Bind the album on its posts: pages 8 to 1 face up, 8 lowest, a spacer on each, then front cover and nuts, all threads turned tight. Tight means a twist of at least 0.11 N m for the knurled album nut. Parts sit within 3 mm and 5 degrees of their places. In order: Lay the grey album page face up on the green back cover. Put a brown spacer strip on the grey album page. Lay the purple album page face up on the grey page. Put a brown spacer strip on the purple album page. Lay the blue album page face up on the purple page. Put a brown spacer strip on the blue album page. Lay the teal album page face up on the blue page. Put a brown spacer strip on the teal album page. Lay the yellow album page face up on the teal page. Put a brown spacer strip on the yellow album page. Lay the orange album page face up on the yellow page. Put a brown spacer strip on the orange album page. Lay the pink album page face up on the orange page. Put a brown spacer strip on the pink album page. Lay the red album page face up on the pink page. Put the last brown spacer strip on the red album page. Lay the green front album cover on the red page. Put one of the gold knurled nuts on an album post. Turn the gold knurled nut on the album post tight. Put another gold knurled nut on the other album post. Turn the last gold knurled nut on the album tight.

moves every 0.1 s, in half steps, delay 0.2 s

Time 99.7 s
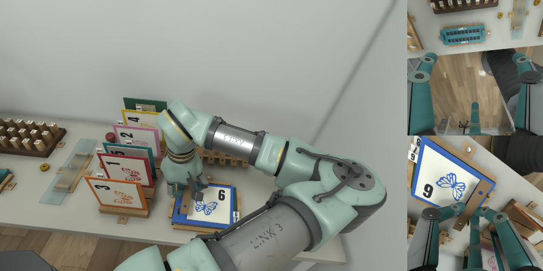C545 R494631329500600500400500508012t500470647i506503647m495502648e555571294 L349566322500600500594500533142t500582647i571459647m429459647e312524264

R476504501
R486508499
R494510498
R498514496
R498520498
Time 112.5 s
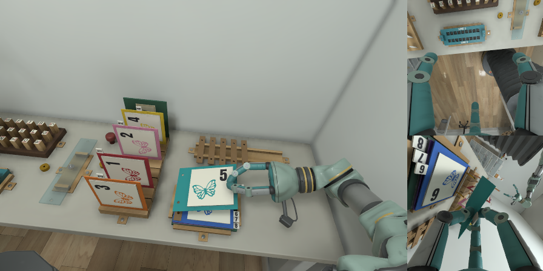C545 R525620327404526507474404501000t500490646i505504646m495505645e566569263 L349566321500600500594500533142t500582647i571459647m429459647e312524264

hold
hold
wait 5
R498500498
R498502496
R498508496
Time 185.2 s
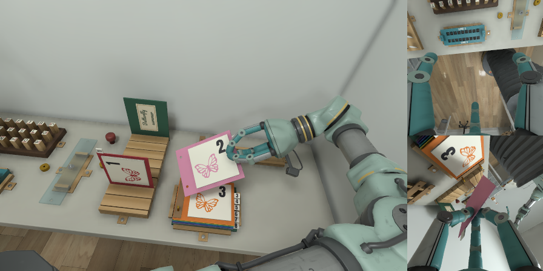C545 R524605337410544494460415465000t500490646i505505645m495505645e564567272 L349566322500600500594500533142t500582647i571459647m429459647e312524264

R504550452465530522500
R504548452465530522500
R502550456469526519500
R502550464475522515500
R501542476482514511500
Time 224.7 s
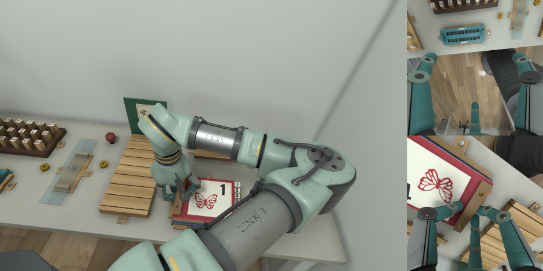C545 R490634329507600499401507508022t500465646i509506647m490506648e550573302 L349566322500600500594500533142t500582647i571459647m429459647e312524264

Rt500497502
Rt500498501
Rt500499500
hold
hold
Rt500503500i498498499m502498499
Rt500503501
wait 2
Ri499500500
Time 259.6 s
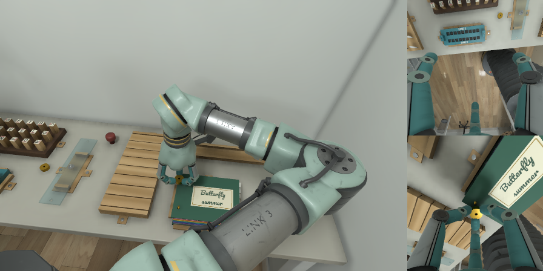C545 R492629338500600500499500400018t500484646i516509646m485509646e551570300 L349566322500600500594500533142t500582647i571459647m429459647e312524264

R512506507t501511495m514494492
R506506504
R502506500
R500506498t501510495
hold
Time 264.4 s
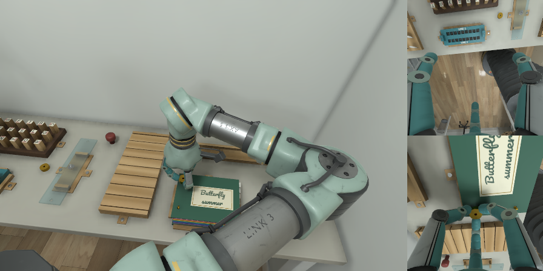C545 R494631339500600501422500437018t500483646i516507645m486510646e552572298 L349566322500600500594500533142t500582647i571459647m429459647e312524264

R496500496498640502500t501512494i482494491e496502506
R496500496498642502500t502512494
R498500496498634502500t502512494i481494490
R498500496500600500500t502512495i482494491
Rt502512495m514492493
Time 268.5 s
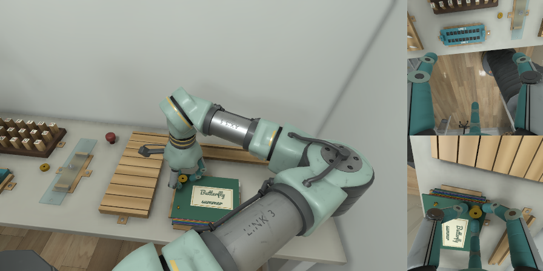C545 R494631339500600500525500597033t500476647i521512647m479512646e552568299 L349566322500600500594500533142t500582647i571459647m429459647e312524264

hold
hold
hold
R500496498502504500500t500504500i496498500m503499500
R500496498502508500500t500505500m504498500
R500498498500510500500t500505500i496498500
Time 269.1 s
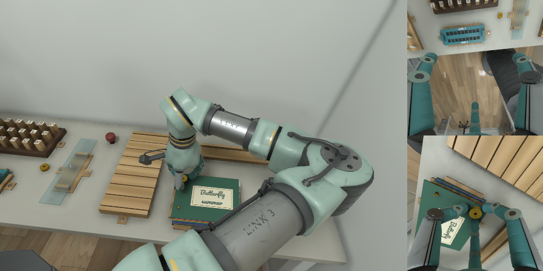C545 R494631339500600500514500599031t500477647i521512647m479512646e552568299 L349566322500600500594500533142t500582647i571459647m429459647e312524264

R500498498500510500500t500505500i496498500m504498500
R498498498500510500500t500505500i496497500m504498500
R498498498500514500500t500500499i500500499m504498500
R500498498500524500500t500502499i498499499m501499500
R500498498500540500500t500507497i491495496m507496496
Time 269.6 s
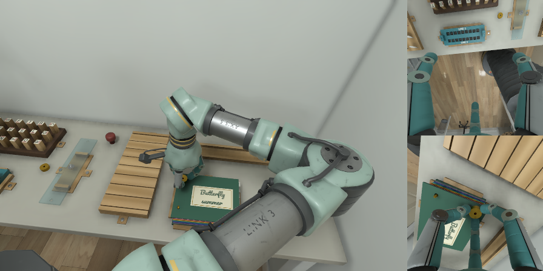C545 R494631339500600500520500598021t500482647i517509647m484509647e552569299 L349566322500600500594500533142t500582647i571459647m429459647e312524264

R498498498500574500500t500511496i487493494m511493494
R498498498500608500500
R498498498500634500500
R500498498500646500500
R500498498500650500500
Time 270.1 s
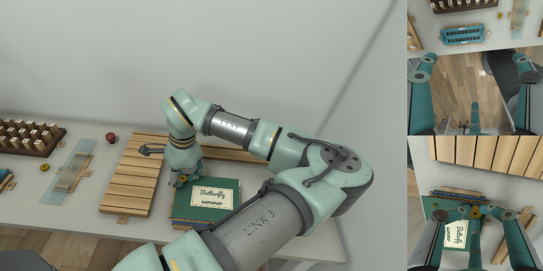C545 R494631339500600500558500581019t500483647i516509646m485509646e552569299 L349566322500600500594500533142t500582647i571459647m429459647e312524264

R500498498500652500500t500510495i488493494m510492494e498502506
R500498498500652500500t500510496m510493495
R500496498500652500500t500511495i487492494m511492494
R500496498500652500500t500512494i486491492m513491492
R500498498500652500500t500514493i484491491m515490491
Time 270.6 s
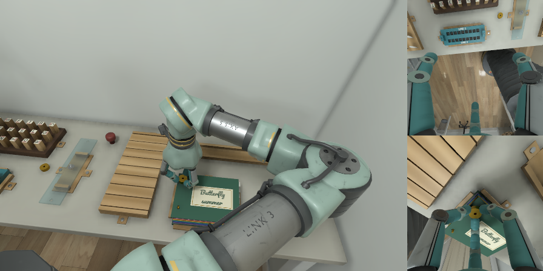C545 R494631339500600500600500495019t500483647i515509646m485509646e552570299 L349566322500600500594500533142t500582647i571459647m429459647e312524264

R500498498500652500500
R500496498500652500500m514490492
R500498498500652500500t500513494i485490492
R500498498500654500500
R498496496500654500500e498500506
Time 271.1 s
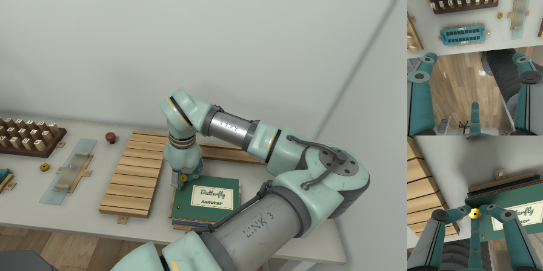C545 R494631339500600500548500413018t500483646i515509646m485509646e552571299 L349566322500600500594500533142t500582647i571459647m429459647e312524264

R500498496500652500500
R500496496500652500500
R500498496500652500500
R500498496500652500500t500512495i487491493m513491493
R498498498500652500500t500513494i486490492m514490492
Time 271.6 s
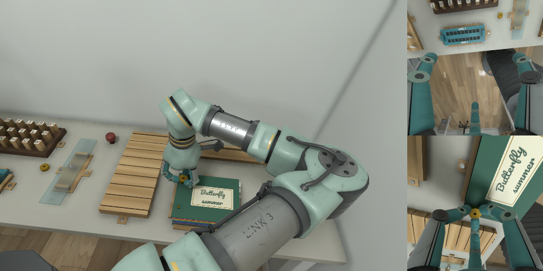C545 R494631339500600500451500413018t500483646i515509646m485508646e552572299 L349566322500600500594500533142t500582647i571459647m429459647e312524264

R498498498500652502500m514490491
R498498498500652502500t500514493
R500498496500652502500
R500496496500646500500t500512494i488492493m511492493
R498496496500608500500t500513494i486491492m513491492
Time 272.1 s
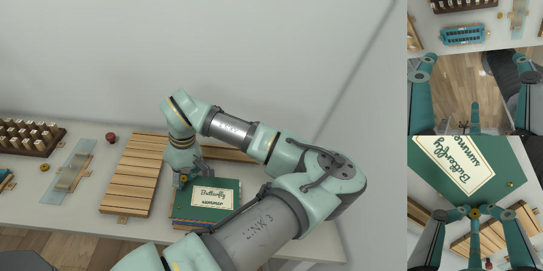C545 R494631339500600500400500496018t500483647i515508646m485508646e552573299 L349566322500600500594500533142t500582647i571459647m429459647e312524264

R498496496500564500500t500512495i488492493m512491493
Rt500510496i490493495m510493495
Ri491493495
Rt500511495i490492494m511492494
Rt500512494i488491493m512491492
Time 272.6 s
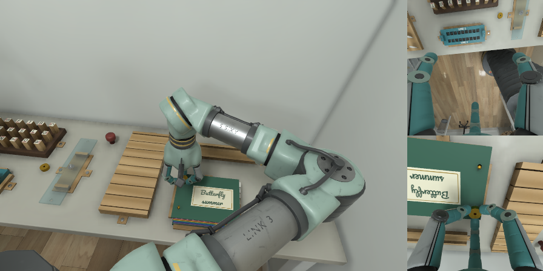C545 R494631339500600500414500551019t500483647i515509646m485508646e552574299 L349566322500600500594500533142t500582647i571459647m429459647e312524264

Rt500510496i491493495m510493495
R498496498500496500500t500503499i497498499m503498499
R498496498500492500500t500499500i501500500m499501500
R498496498500478500500t500498500i502501500m498501500
R500496498500460500500t500497500i503502500m497502500
R500496498502424500500t500496500i504502500m497502500
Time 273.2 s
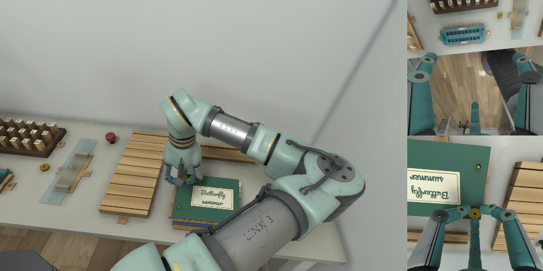C545 R494631339500600500413500549022t500481647i516509647m483509646e552574299 L349566322500600500594500533142t500582647i571459647m429459647e312524264

R500496498502392500500t500495500i504502500m497502500e498490504
R500498496502366500500
R500496496500354498500
R500496498500350498500m499501500
R498496498500348498500
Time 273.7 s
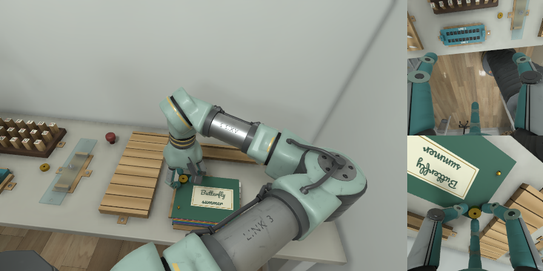C545 R494631339500600500400500492032t500475647i521512647m480511646e552572298 L349566322500600500594500533142t500582647i571459647m429459647e312524264

R498498498500348500500
R498498498500346500500
R500498498500346500500
R500496498502346500500
R500496498502346500500
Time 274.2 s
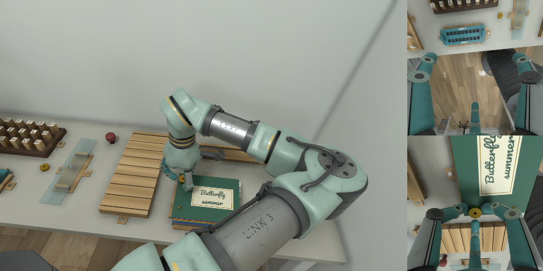C545 R494631339500600500455500411033t500475647i521512647m479512646e552572299 L349566322500600500594500533142t500582647i571459647m429459647e312524264

R498496496502348500500
R498496496500348498500e498492506
R498498496500348498500
R500498498500346498500
R500498498500346500500
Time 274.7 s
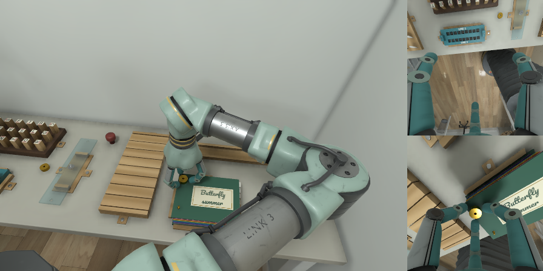C545 R494631339500600500561500421033t500475647i521512647m479512646e552571299 L349566322500600500594500533142t500582647i571459647m429459647e312524264

R500496498500346500500
R500496498500348500500
R500496498500348500500
R498496498500348500500
R498496498500346500500
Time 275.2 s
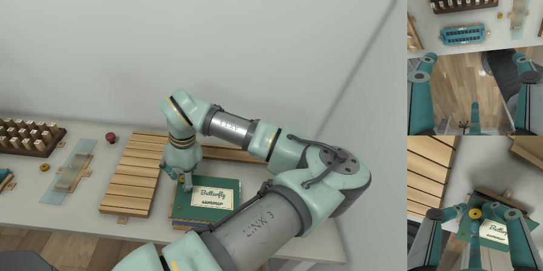C545 R494631339500600500599500511033t500475647i521512647m479512646e552570299 L349566322500600500594500533142t500582647i571459647m429459647e312524264

R498498498500346500500
R498498498502346500500e498490504 Le502502504
R500498498502354500500
R500496496502392500500
R500496496
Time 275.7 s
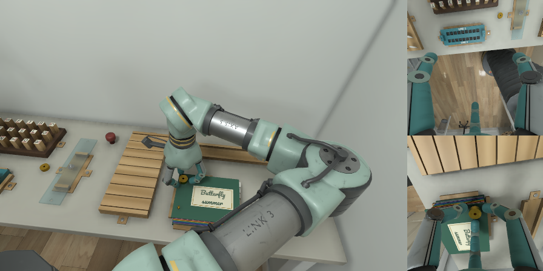C545 R494631339500600500543500590033t500475647i521512647m479512646e552569299 L349566322500600500594500533142t500582647i571459647m429459647e312524264

hold
hold
hold
hold
R500498498500502500500t500505499i496498500m503498500
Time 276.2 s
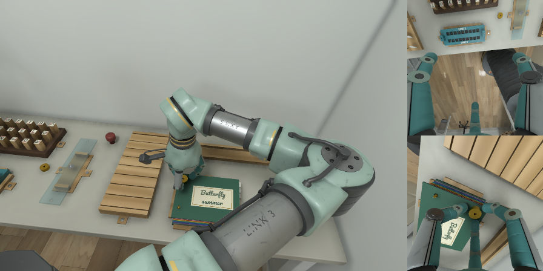C545 R494631339500600500517500599033t500475647i521512647m479512646e552568299 L349566322500600500594500533142t500582647i571459647m429459647e312524264

R500498498500506500500t500506499m504498500
R500498498500510500500t500506500i496497500m504498500
R500496498500512500500t500505500i495497500m504498500
R500496498500512500500t500499500i495497500m504498500
R500498498500512500500t500499500i499500500m504498500
R500498498500522500500t500502499i497499498m501499499
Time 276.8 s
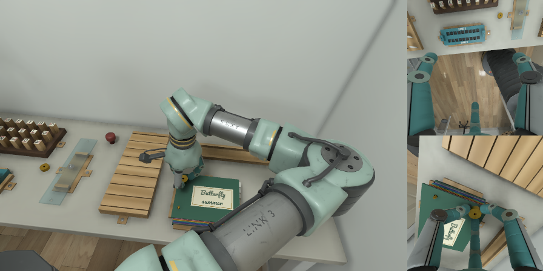C545 R494631339500600500521500598022t500481647i516509647m483510647e552568299 L349566322500600500594500533142t500582647i571459647m429459647e312524264

R500498496500540500500t500508497i491496495m507496496
R500498496500574500500t500512496i486493493m512493494
R500498496500608500500t500510496m511493494
R500498498500634500500
R500498498500646500500
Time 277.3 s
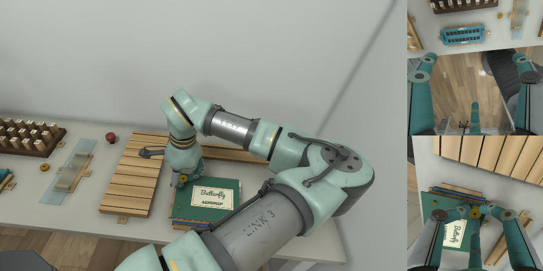C545 R494631339500600500546500589019t500483646i516508646m485509646e552569298 L349566322500600500594500533142t500582647i571459647m429459647e312524264

R500498498500650500500
R500498498500652500500t500510495i485494492m512492493
R500498498500652500500t500511495i483493492m514491493
R500498498500652500500t500513494i481493490m515490491
R500496496500652500500i482493491
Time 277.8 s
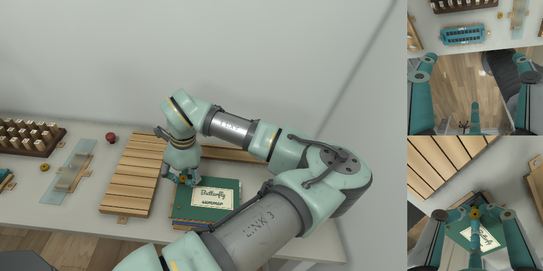C545 R494631339500600500599500512019t500483646i515507646m485509646e552570299 L349566322500600500594500533142t500582647i571459647m429459647e312524264

R500498496500652500500e498500504
R498496496500652500500
R498496496500652500500
R498498496500652500500
R498498498500654500500
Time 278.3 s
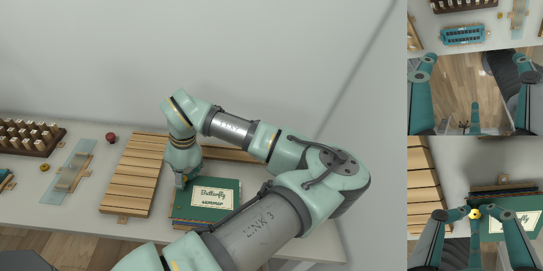C545 R494631339500600500563500422018t500483646i515508646m485509646e552570299 L349566322500600500594500533142t500582647i571459647m429459647e312524264

R498498498500654500500
R498496498500652500500
R498496498502652500500
R498498498502652500500
R498496498502652500500i482494491
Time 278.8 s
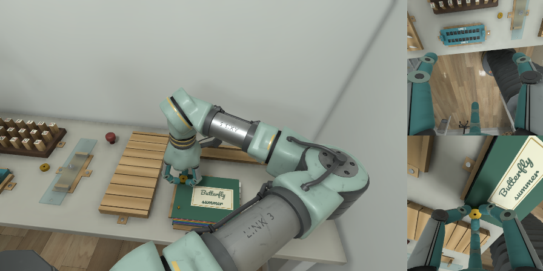C545 R494632339500600500466500406018t500483646i515508646m485509646e552572299 L349566322500600500594500533142t500582647i571459647m429459647e312524264

R498496498500652502500e498502504
R500498498500652502500
R500498498500652502500
R500496498500652500500
R500496498500646500500
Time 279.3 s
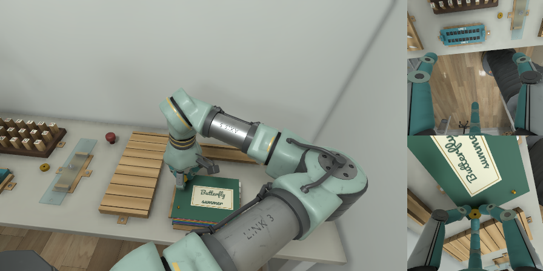C545 R494632339500600500402500479018t500483646i515508646m485509646e552573298 L349566322500600500594500533142t500582647i571459647m429459647e312524264

R500496498500608500500
R500498498500564500500t500510495i484495492m513493493
Rt500508496i487496494m511494495
Rm512493494
hold
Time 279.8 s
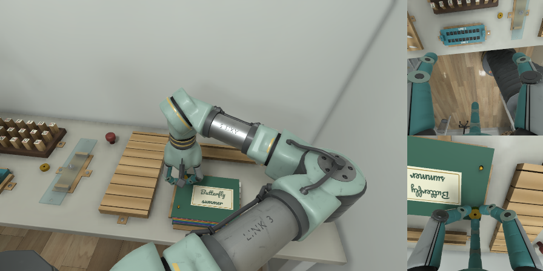C545 R494632339500600500415500552018t500484646i514509646m484509646e552573298 L349566322500600500594500533142t500582647i571459647m429459647e312524264

hold
R498496498500496500500t500506498i490497496m510495496
R498496498500492500500t500502499i497499499m503498499
R498496498500478500500t500499500i501500500m499500500
R500496498500460500500t500498500i502501500m498501500
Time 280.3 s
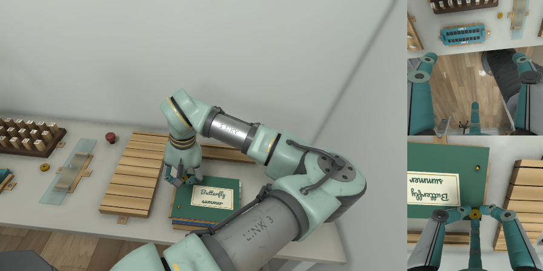C545 R494631339500600500415500553020t500483646i515509647m484510647e552574299 L349566322500600500594500533142t500582647i571459647m429459647e312524264

R500496498500424500500t500497500i503502500m498502500
R500496498500392500500t500496500i504502500m497503500
R498496498502366500500t500496500i504502500m497502500
R498496496502354500500t500497500i503501500
R498496496502348498500t500498500e500490504
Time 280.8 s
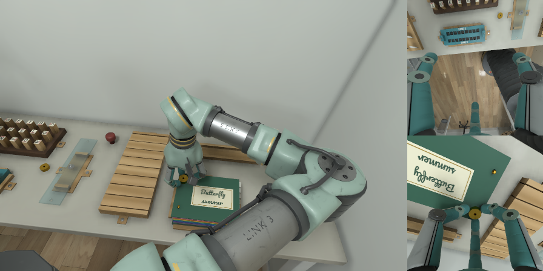C545 R494631339500600500400500495030t500477647i519512647m480512647e552573299 L349566322500600500594500533142t500582647i571459647m429459647e312524264

R500496496500348498500
R500496498500348498500i501500500
R500498498500348500500
R498498498500346500500
R498498498500346500500
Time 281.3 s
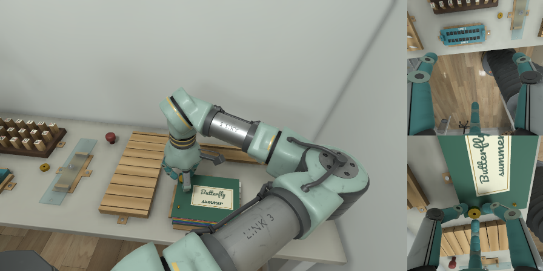C545 R494631339500600500452500412033t500476647i521512647m479512647e552572299 L349566322500600500594500533142t500582647i571459647m429459647e312524264

R498496498500346500500
R498496498502348500500
R500496498502348500500
R500498496502348500500
R500498498500346498500
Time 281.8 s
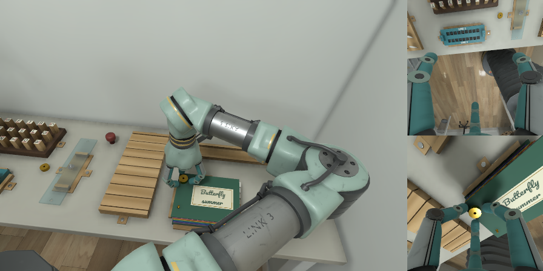C545 R494631339500600500541500409033t500476647i521512647m479512647e552571299 L349566322500600500594500533142t500582647i571459647m429459647e312524264

R500496498500346498500
R498496498500346498500e496490506 Le502502504
R498496498500346500500
R498496498500348500500
R500498496500348500500
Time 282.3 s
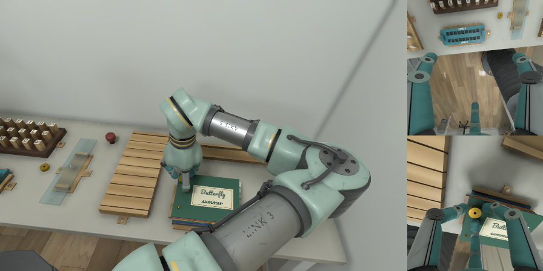C545 R494631339500600500599500488033t500476647i521512647m479512647e552570299 L349566322500600500594500533142t500582647i571459647m429459647e312524264

R500498496500348500500
R500498498500346500500
R500496498500346500500
R500496498500354500500
R498496498500392500500
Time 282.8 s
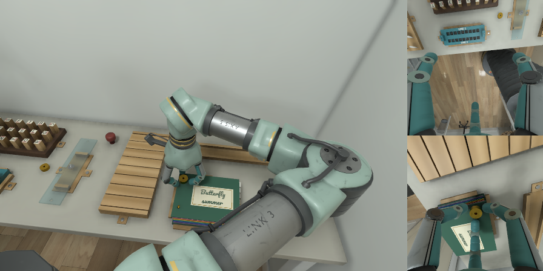C545 R494631339500600500562500578033t500476647i521512647m479512647e552569299 L349566322500600500594500533142t500582647i571459647m429459647e312524264

hold
hold
hold
hold
hold
